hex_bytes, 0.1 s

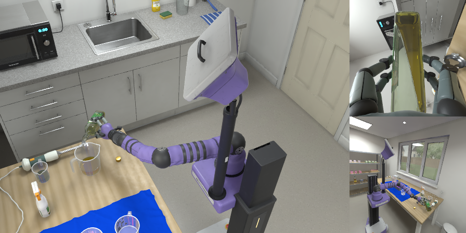R -432 1470 1476, -75 16 65, -4 96 -28, 54, tips 19 -35 146, 18 36 146, -18 35 146, -18 -36 146. Camera 2458, 1 69 73, 100 -2 0

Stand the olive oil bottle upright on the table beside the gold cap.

7FF81B7D77958178CBAF9800800800800800800800800800800800800
